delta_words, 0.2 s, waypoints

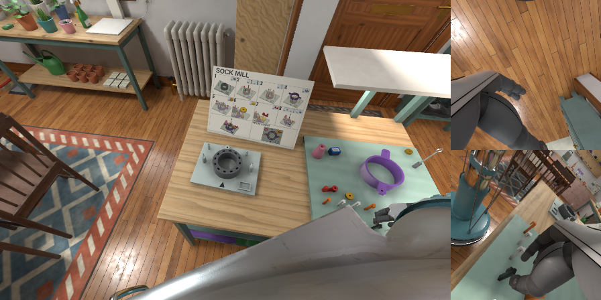R 507 636 174, 1 100 0, -98 1 18, 15, tips 15 25 124, 15 68 125, 6 43 74. L -254 787 -476, 15 25 -96, 18 -96 -22, 96, tips 15 12 123, 21 -106 124, 4 -106 125. Base. Head -21 54. Camera 1505, 0 81 59, 100 0 0

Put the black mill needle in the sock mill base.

R right 1 down 11 tipaway 0 open 1t500499500i500500500m500500500 L right 0
